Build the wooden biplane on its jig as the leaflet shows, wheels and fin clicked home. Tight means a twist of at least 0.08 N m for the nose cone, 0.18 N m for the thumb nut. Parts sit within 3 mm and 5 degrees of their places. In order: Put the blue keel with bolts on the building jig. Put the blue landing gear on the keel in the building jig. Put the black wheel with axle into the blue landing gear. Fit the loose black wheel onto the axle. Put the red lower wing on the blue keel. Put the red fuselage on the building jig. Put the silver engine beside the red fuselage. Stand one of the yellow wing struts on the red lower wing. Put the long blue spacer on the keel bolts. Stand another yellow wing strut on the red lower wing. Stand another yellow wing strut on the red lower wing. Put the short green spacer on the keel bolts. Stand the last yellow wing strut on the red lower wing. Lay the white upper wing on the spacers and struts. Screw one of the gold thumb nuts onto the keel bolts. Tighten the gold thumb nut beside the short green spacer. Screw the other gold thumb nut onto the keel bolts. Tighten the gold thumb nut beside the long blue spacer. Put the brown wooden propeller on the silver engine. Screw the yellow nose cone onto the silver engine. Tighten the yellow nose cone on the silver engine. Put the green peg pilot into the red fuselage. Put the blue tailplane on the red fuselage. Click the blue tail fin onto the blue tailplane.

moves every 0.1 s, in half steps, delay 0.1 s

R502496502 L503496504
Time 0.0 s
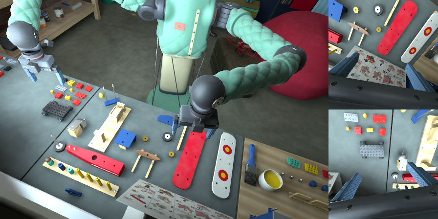C552 R385651404500600500600500492110e365571528 L533639338500600500600500492110e635604413

R503494504 L502494502
R503486504e505488479 L502488502e481498494
R503478504e505478479 L502478502e481488494
R502466502e505468479 L503468504e483478496
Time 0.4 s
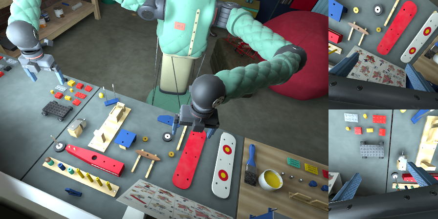C552 R385649404500600500600500492110e365570528 L533638338500600500600500492110e635603413

R503460504e505462479 L503462504e483472496
R503450504e507454479 L502452502e481462494
R503444504e507450479 L502444502e479458495
R502440502e507448479 L502440502e479456495
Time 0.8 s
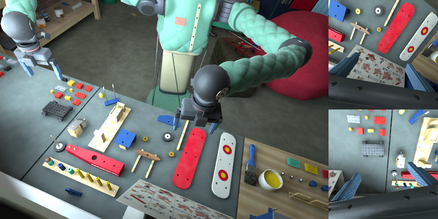C552 R385641404500600500600500492110e365563528 L534630338500600500600500492110e635596413

R500442502e507448479 L503444504e481458494
R501450504e507450479 L503450504e481460494
R503452504e507452479 L502454502e481462494
R502454502e505454477 L502456502e481464494
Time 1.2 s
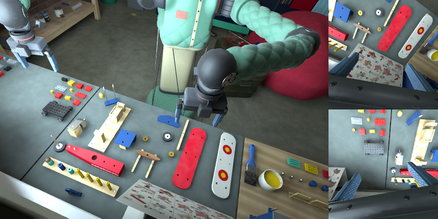C552 R385631404500600500600500492110e365553528 L534619338500600500600500492110e635586413

R502450502e505452477 L502452502e481462494
R503448504e505450479 L503448504e481460494
R503446504e507448479 L503446504e479458495
R503452504e507452477 L503452504e481462494
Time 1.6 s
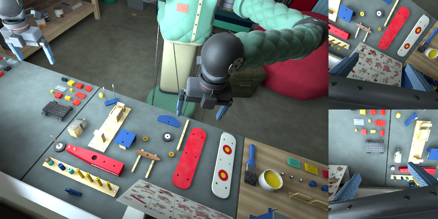C552 R385621404500600500600500492110e365543528 L533610338500600500600500492110e635576413

R503450504e507452477 L502452502e479462495
R503452504e507452477 L502454502e479462495
R503454504e507454477 L502456502e479464495
R502456502e507456477 L503456504e481466494
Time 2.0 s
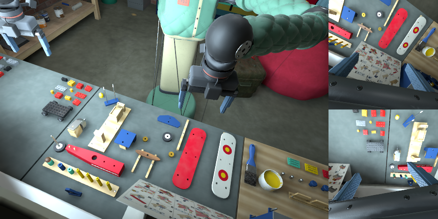C552 R385612404500600500600500492110e365534529 L533601338500600500600500492110e635567413

R502452502e507454477 L503454504e479464495
R503454504e507456477 L503456504e479466495
R503456504e505456477 L502458502e479468495
R503454504e505454477 L503456504e479466495
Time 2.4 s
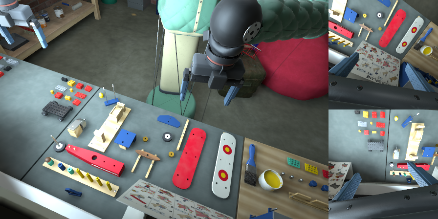C552 R385604404500600500600500492110e365526528 L533592338500600500600500492110e635559413

R503450504e507450477 L502450502e479460495
R503450504e507450477 L504450503e479460495
R503450504e507450477 L504450503e479462495
R503452504e507452475 L503454504e479462495
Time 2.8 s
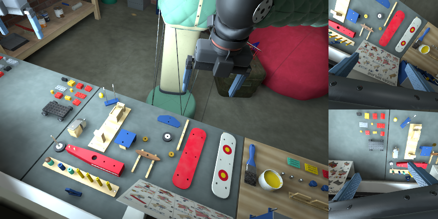C552 R385595404500600500600500492110e365517529 L534583338500600500600500492110e636550413

R503452504e507452475 L502452502e477462495
R503454504e507452475 L502456502e477464495
R503460504e507454475 L502462502e479468495
R503470504e506462473 L503472504e479476495
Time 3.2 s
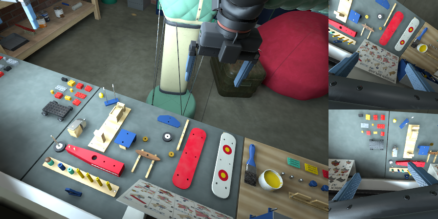C552 R385587404500600500600500492110e365508529 L533575338500600500600500492110e636541413

R503482504e507476475 L503482504e479488495
hold
hold
hold
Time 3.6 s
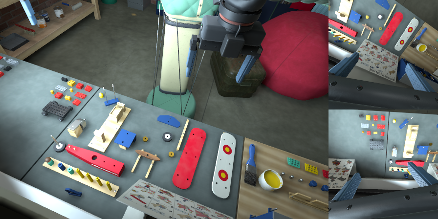C552 R385584404500600500600500492110e365503528 L533572338500600500600500492110e636537413

hold
hold
hold
R503494504 B503501497
B507501493
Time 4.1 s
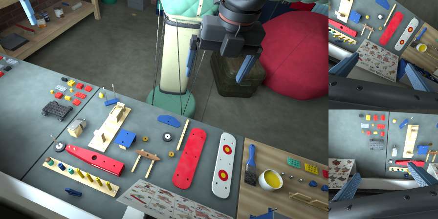C552 R385583404500600500600500492110e365503529 L533572338500600500600500492110e636536413

B511502489
B515503486
B519504482
B522504478
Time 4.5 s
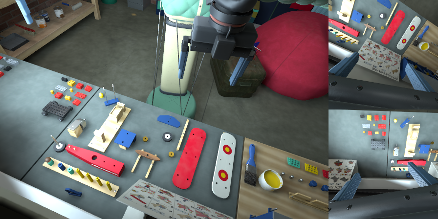C552 R381583404500600500599500490110e365503529 L528572335500600500599500489110e632537406

B525504475
B527505474
B529506471
B529505471
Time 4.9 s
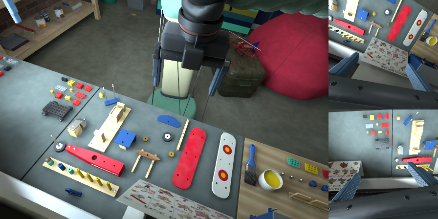C552 R372583406500600500599500484110e363503532 L515572328500600500599500484110e622536391

B530505471
B530505471
B529505472
B527505473
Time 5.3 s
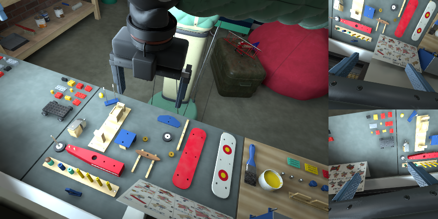C552 R361583409500600500597500476110e362503535 L496572319500600500597500476110e608536373

B525505475
B521504479
B518503482
B514503486
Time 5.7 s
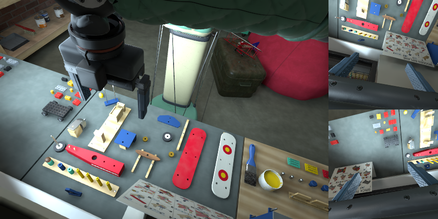C552 R350584412500600500595500468110e361503539 L478572312500600500595500468110e596536359

B510502490
B506501495
hold
hold
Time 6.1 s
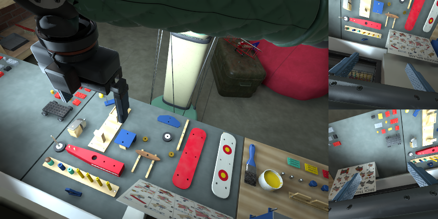C552 R346583414500600500594500465110e361503540 L471572310500600500594500465110e590536354

hold
R503498503
R502500504 L503498501
R498502510
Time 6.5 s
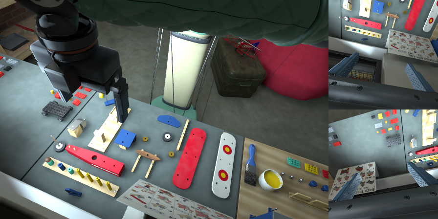C552 R346583414500600500594500465110e361503539 L471572310500600500594500465110e590536353

R495504518500502500500
R494506527502504499500
R493508534503504501500
R492512541503506501500
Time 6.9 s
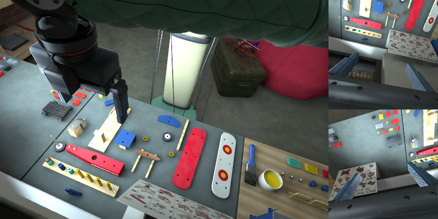C552 R345585417500600500593500464110e360505542 L471572310500600500594500465110e590536353

R490518546502506499500
R489524550504506498500
R490528552504506498500
R493532553504506498500
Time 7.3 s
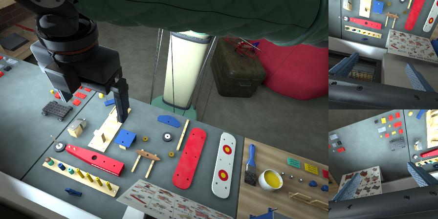C552 R342589425501600502592500460110e359511549 L471572310500600500594500465110e590536353

R496536556504506498500
R501542558506508498500
R506548559506506498500
R511552556506506498500e495536518
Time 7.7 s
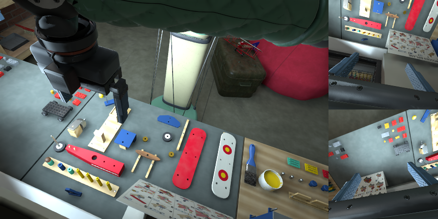C552 R341598436503600505590500456110e358522559 L471572310500600500594500465110e590537353

R517554554506504498500e497526514
R524558551505504496500e498522512
R532560543505502496500e496532506
R542564536505500496500e492562506
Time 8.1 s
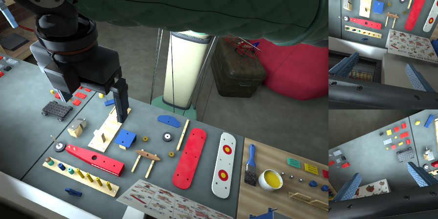C552 R343610445505600508589499453110e357531566 L471572310500600500594500465110e590537353

R549566527505498496500e488604507
R552566519502498495500e489626505
R559564509502498495500
R569562498500496496500
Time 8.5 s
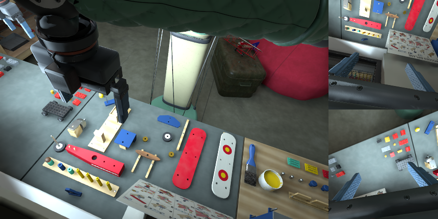C552 R351622449508599510588497453110e357541569 L471572310500600500594500465110e590537353

R574560490501494497500e495674485
R579554481501492497500e500676474
R584546472499490498500e503660462
R588540466497490499500e505636452
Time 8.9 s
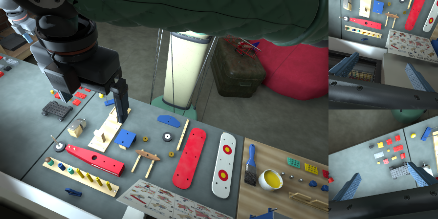C552 R364636448511599512590495456110e355565567 L471572310500600500594500465110e590537353

R589536463497488499500e506618445
R590528461497488499500e508606438
R591522458496488500500e510596432
R593516457496486502500e510588428
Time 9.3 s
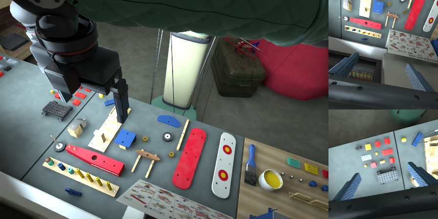C552 R383645440511599511593494464110e356585559 L471572310500600500594500465110e590537353

R591510458496486502500e511580425
R586504458494486502500e513570425
R585500461494486502500e513562425
R582496462493488503500e514552426
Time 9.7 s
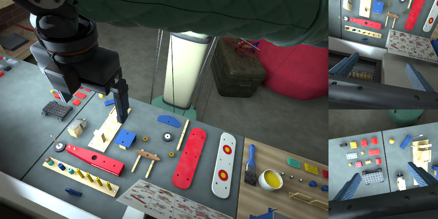C552 R401648430509599509596494474110e358599546 L471572310500600500594500465110e590537353

R578494464493488505500e514548426
R573490466493488505500e515542428
R566488471495490504500e514536433
R561488474494490502500e512528438
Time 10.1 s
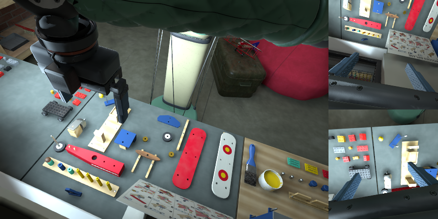C552 R415648423505600506598496482110e360608532 L471572310500600500594500465110e590536353

R556488478494490502500e512524442
R548486481495492504500e511522450
R539488485495494504500e511518456
R534490487496494502500e510514463
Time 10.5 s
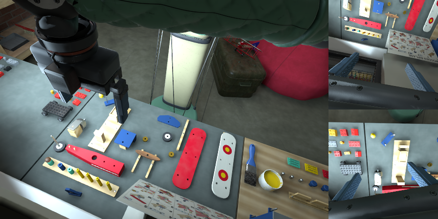C552 R428646417502600503599499489110e362612522 L471572310500600500594500465110e589536353

R526490491496496502500e507510471
R519492494
R514494498498498501500
hold
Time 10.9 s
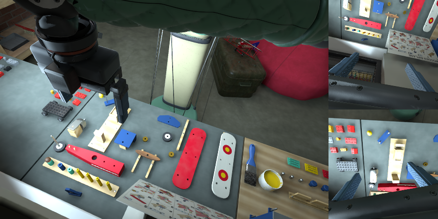C552 R433644415500600500600500492110e363613517 L471572310500600500594500465110e589536353

hold
hold
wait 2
R505494502
hold
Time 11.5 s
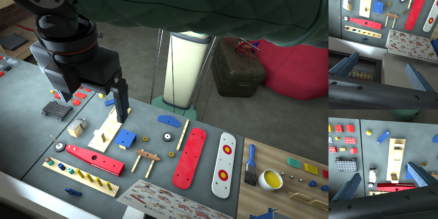C552 R434644415500600500600500493110e363614517 L471572310500600500594500465110e589536353

hold
hold
R506516513500490500464
R508536523500480500500
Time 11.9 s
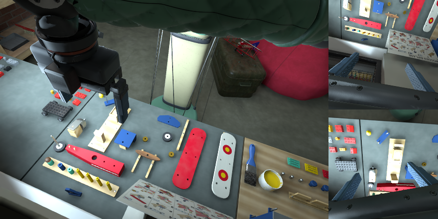C552 R434644415500600500600500493110e363614516 L471572310500600500594500465110e589536353

R510554533501472502500
R512562536501466502500
R513566540500464500500
R513568540500464500500
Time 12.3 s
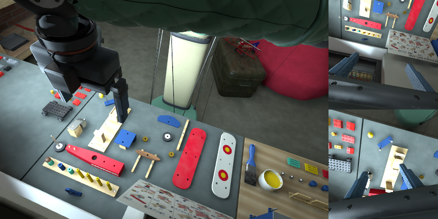C552 R436656421500600501599500515074e363614522 L471572310500600500594500465110e589536353

R514566537498464501500
R514566537498464501500
R512554532500470500500
R509540526500478500500
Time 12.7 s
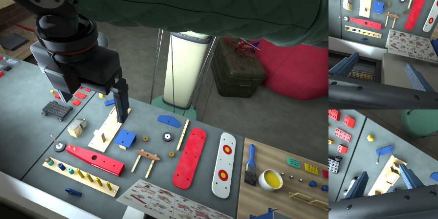C552 R438670429500600500592500539074e363614529 L471572310500600500594500465110e589536353

R506520515500488500500
R503506507
hold
hold
R504518500500498500500
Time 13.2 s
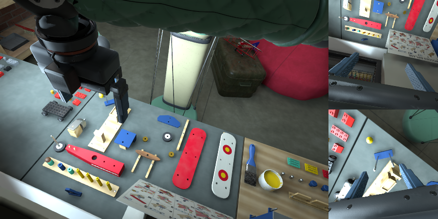C552 R439674431500600500589500546074e363615532 L471572310500600500594500465110e589536353

R504540500
R504554500
R503554501
R503544501
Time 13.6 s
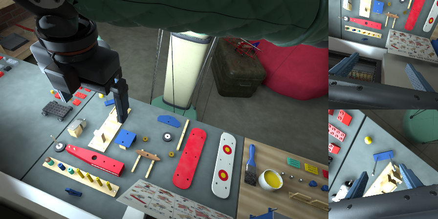C552 R439681431500600500589500546074e364617532 L471572310500600500594500465110e589536353

R503530503
R503514501
hold
hold
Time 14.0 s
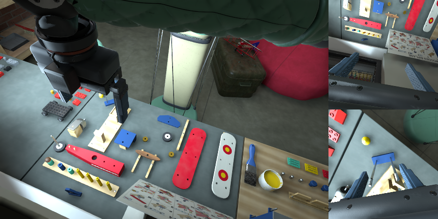C552 R439689431500600500589500546074e366620533 L471572310500600500594500465110e589536353

hold
R501498502500500500460 L503498503500500500488
R501498502500500500460
R503498501500500500460
R503496501498500501460
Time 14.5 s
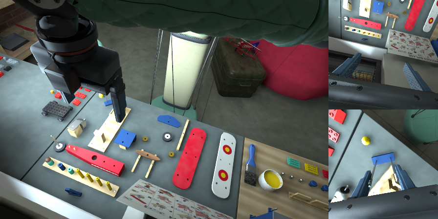C552 R439689431500600500589500546055e366620533 L471572310500600500594500465100e589536353

R503496501498500501490
R503496501500500500490
R503480501500500500490 L504512509500494500500
R504452500 L505542522501484502500
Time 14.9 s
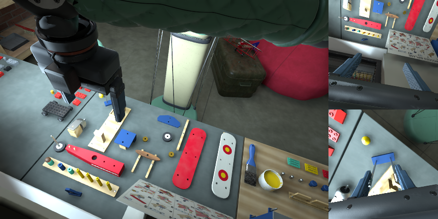C552 R439689431500600500589500546055e366620533 L471572310500600500594500465098e589536353

R508432492500492500500 L506574534502472504500
R514432481501480502500 L507594541502466504500
R520442470501470502500 L507600545502462504500
R523446464500466500500 L506604548502460506500
